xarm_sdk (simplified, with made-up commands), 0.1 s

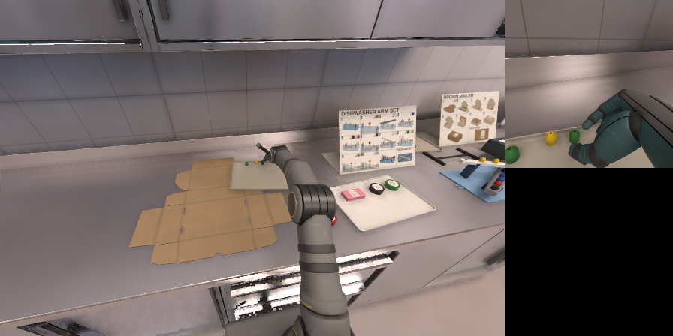R 741 -66 47, 46 42 -78, 68 -74 0, 14, tips 13 21 104, 13 57 105, 5 37 62. Base. Camera 26 141 564, 78 -16 -61, -20 -98 0
arm.set_servo_cartesian([741.0, -65.8, 47.4, 179.9, -38.9, 42.7])
arm.set_gripper_position(144)
arm.move_thumb(12.9, 20.8, 104.2)
arm.move_index(13.0, 57.2, 105.4)
arm.move_middle(5.4, 36.9, 62.0)
base.move(0.0, 0.0, 0.0)

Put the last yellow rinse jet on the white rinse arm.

arm.set_servo_cartesian([748.2, -60.3, 44.9, 179.7, -39.9, 42.9])
arm.set_gripper_position(147)
arm.move_thumb(12.9, 21.3, 104.1)
arm.move_index(13.1, 56.9, 105.2)
arm.move_middle(5.4, 36.9, 62.2)
